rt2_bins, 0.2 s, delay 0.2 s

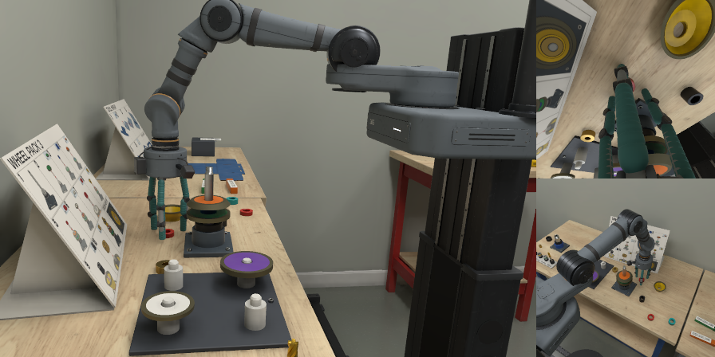R 615 -144 20, 0 0 -100, -17 -99 0, 68. Base. Camera 535 909 403, -15 -96 -23, -99 15 4

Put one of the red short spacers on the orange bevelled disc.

0 128 128 128 128 128 128 143 128 128 128
